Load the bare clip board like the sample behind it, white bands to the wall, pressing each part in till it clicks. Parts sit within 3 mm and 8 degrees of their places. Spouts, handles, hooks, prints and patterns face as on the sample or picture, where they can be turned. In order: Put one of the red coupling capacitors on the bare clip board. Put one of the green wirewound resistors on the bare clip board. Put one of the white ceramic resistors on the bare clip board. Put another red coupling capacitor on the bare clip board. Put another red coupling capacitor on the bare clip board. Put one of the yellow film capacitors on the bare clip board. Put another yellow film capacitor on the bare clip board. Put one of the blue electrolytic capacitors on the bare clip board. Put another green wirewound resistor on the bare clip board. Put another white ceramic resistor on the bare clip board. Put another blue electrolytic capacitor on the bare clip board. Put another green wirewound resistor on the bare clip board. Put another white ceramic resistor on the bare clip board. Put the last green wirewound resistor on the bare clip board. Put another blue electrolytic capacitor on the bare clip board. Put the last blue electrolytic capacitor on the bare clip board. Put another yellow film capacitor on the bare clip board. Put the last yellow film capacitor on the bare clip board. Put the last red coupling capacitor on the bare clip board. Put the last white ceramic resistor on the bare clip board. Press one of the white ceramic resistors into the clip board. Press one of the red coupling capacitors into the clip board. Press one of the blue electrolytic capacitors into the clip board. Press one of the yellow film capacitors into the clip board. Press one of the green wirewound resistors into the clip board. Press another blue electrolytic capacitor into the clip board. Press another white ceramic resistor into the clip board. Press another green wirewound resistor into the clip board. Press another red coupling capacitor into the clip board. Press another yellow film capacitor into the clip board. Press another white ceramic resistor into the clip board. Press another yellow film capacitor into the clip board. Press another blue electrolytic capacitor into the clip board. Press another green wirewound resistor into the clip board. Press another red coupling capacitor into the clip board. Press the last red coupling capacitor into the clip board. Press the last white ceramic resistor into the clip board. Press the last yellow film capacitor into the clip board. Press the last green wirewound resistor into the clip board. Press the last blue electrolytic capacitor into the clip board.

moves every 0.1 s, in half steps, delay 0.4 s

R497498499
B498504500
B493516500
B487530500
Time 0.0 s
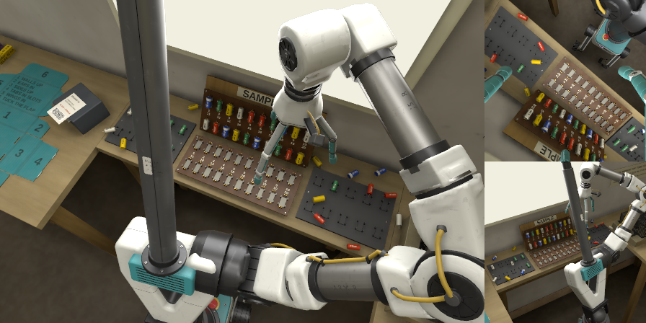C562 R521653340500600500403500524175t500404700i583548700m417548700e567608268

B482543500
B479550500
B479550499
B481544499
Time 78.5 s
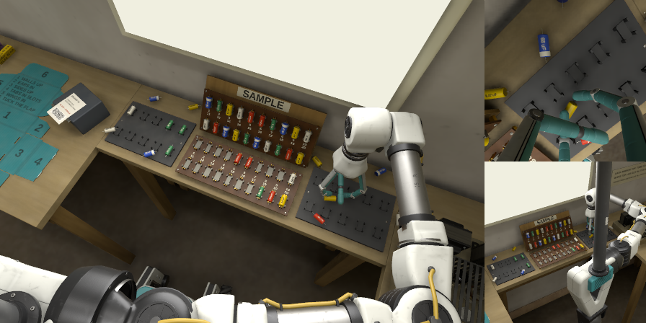C562 R561712341502600493491494401048t500553654i517510700m483508699e562640256

Rm495504502
R498492495m498497499
R496482500m501495498
R493476508496500502500m502495498
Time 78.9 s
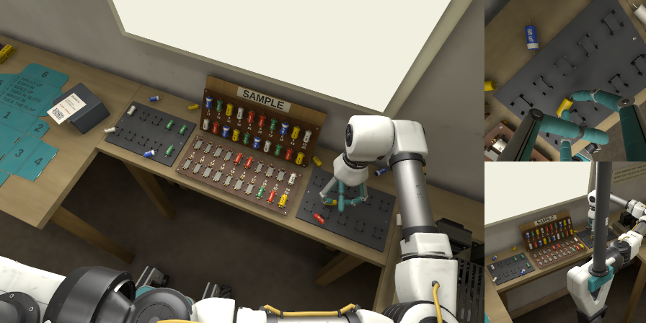C562 R561712335502600493491494401049t500553654i517510700m484512700e562639251

R488474516491500504500
R485474524485500507500
R484474527485500505500
R487480519488500503500
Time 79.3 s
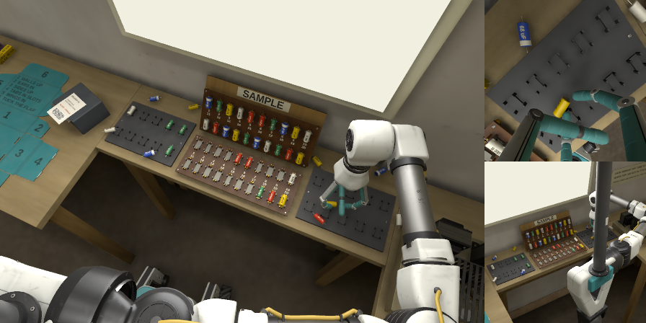C562 R561712333502600493491493401052t500553654i517510700m481514701e562639249

hold
hold
hold
hold
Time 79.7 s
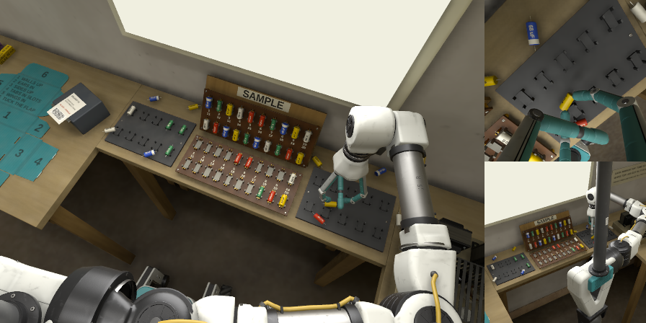C562 R559708336499599487492487401050t500553654i517510700m482510700e562640256

Ri508505500m493504500
hold
hold
hold
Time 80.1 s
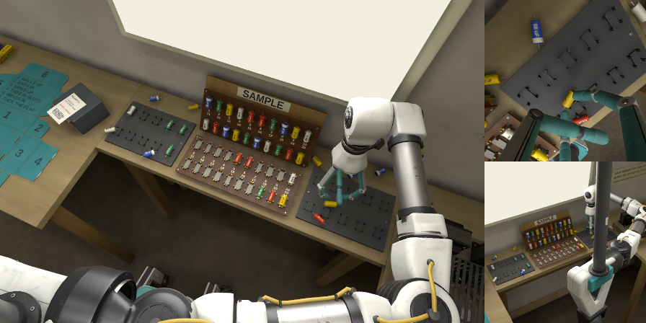C562 R558707337499599484492484402050t500553654i517510700m482510700e562640259

hold
hold
hold
hold
hold
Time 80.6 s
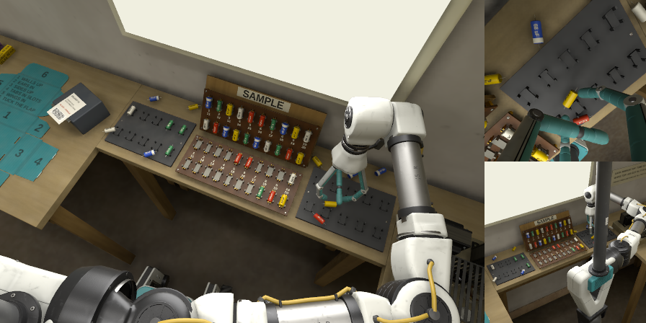C562 R558707337499599484492484402061t500553654i525515700m475514700e562640260

R494508496
R491518495
R491526495
R494528496
R497524497
R497518499
R497510499
hold
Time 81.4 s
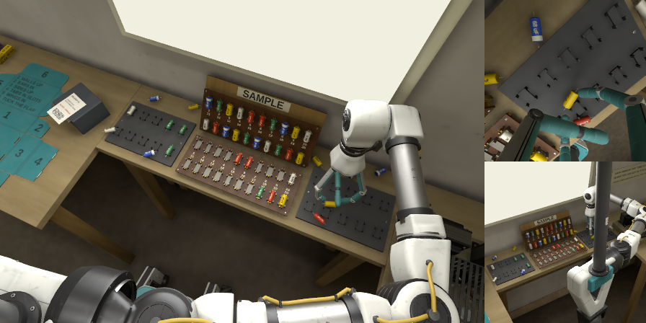C562 R558710337499599484492484402061t500553654i525515700m475514700e562640259

hold
hold
hold
Ri490494500m509495500
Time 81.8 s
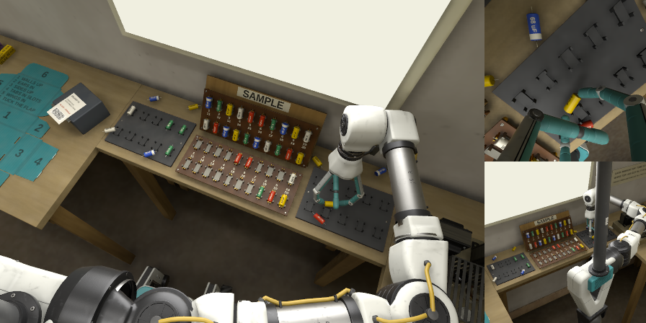C562 R557713337499599484492484402061t500553654i525515700m475514700e562641259

hold
hold
Ri492496499m509496499
Ri488496497m513496498
Ri484495495m517495496
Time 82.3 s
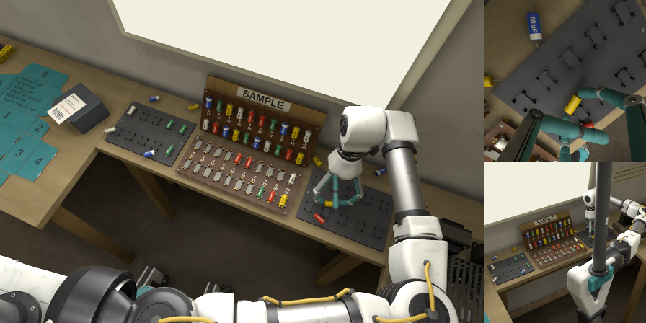C562 R557714337499599484492484402058t500553654i523513700m477513700e562641259

Ri481496494m519496495
Ri478497493m521497493
Ri476498492m522499493
hold
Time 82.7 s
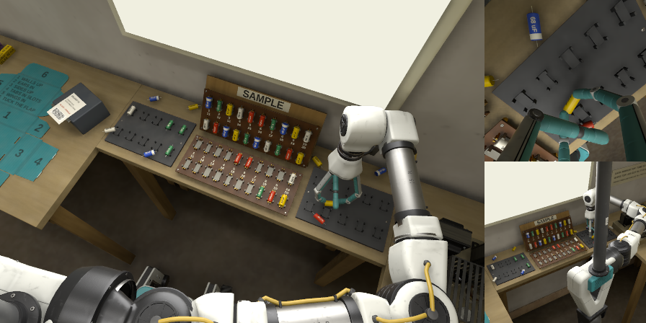C562 R557714337499599484492484402051t500553654i519509701m481508701e562641259

hold
R498496495509500500500
R497492493520500500500
R497490488534500498500
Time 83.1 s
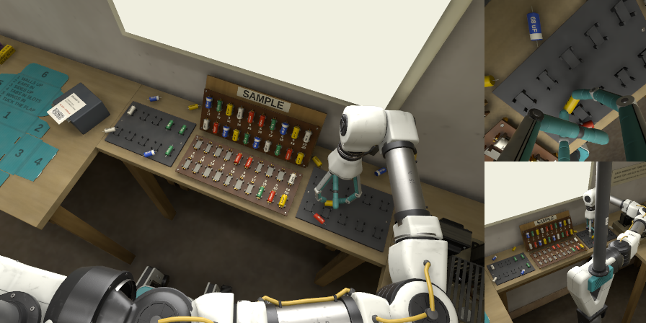C562 R557714337499599484492484402049t500553654i518508700m482508700e562641259

R497488488544500496500
R496488486553500496500
R495490485556500497500
R497492484557500496500
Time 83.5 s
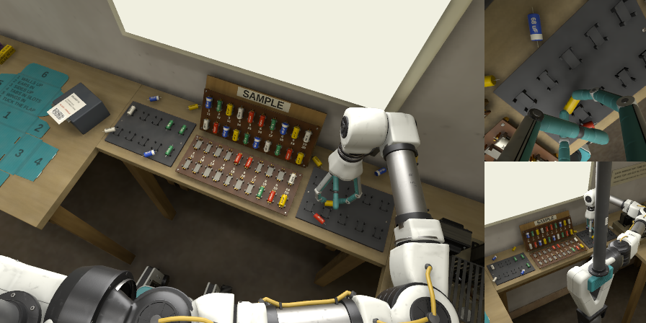C562 R557713337499599486492486401049t500553654i518509700m482508700e562641256

R497494484559500495500e463470359
R495496485559500495500e456476368
R495498485559500495500
R493502485557500496500
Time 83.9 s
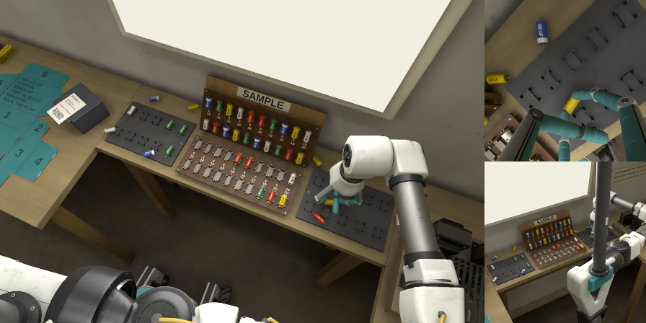C562 R557712337501599514492514401049t500553654i518509700m482509700e561637237

R494504487556500497500
R497504488549500498500
R498504490540500497500
hold
